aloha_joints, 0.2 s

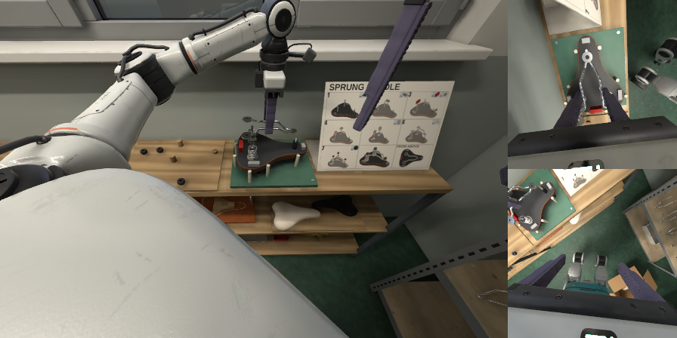R joints 139 7 -100 78 -42 98 -110, 373 10 352, 0 0 -100, 0 -100 0, 128. L joints 93 50 -75 82 88 -107 -15, 519 339 170, 1 3 -100, -73 -68 -3, 50. Torso joints 278. Base. Camera 130 53 467, 51 46 -73, 67 -75 0
[1.629, 0.881, -1.317, 1.438, 1.537, -1.874, -0.267, 0.39, 2.421, 0.129, -1.737, 1.356, -0.741, 1.717, -1.926, 1.00, 0.278, 0.000, 0.000, 0.000]

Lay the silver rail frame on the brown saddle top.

[1.600, 0.848, -1.324, 1.412, 1.508, -1.830, -0.266, 0.31, 2.421, 0.130, -1.736, 1.356, -0.740, 1.717, -1.926, 1.00, 0.278, 0.000, 0.000, 0.000]
